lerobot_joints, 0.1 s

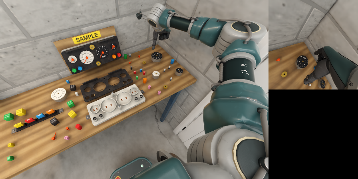R joints 92 55 -99 72 56 -76 81, 649 -448 158, -1 -1 -100, 53 -85 0, 67, tips 15 -9 124, 15 102 125, 6 44 75, -10 40 66, -22 39 60. Torso joints 736. Base. Camera 119 -36 596, 51 -24 -82, -43 -90 0
{"j1.pos": 92.2, "j2.pos": 55.5, "j3.pos": -99.0, "j4.pos": 72.4, "j5.pos": 56.1, "j6.pos": -76.2, "j7.pos": 81.3, "grip.pos": 70, "thumb_x.pos": 15.3, "thumb_y.pos": -9.3, "thumb_z.pos": 123.9, "index_x.pos": 15.1, "index_y.pos": 102.0, "index_z.pos": 124.9, "middle_x.pos": 5.7, "middle_y.pos": 43.9, "middle_z.pos": 74.8, "ring_x.pos": -10.1, "ring_y.pos": 39.9, "ring_z.pos": 65.9, "little_x.pos": -21.5, "little_y.pos": 39.0, "little_z.pos": 59.7, "t1.pos": 736.3, "forward.pos": 0.0, "left.pos": 0.0, "turn_left.pos": 0.0}

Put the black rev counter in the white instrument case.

{"j1.pos": 87.1, "j2.pos": 51.3, "j3.pos": -99.8, "j4.pos": 62.7, "j5.pos": 55.6, "j6.pos": -71.6, "j7.pos": 84.5, "grip.pos": 70, "thumb_x.pos": 15.2, "thumb_y.pos": -9.2, "thumb_z.pos": 124.0, "index_x.pos": 15.1, "index_y.pos": 103.1, "index_z.pos": 124.9, "middle_x.pos": 6.4, "middle_y.pos": 43.9, "middle_z.pos": 75.2, "ring_x.pos": -10.0, "ring_y.pos": 39.9, "ring_z.pos": 66.2, "little_x.pos": -21.1, "little_y.pos": 39.1, "little_z.pos": 60.2, "t1.pos": 736.8, "forward.pos": 0.1, "left.pos": 0.2, "turn_left.pos": 0.0}
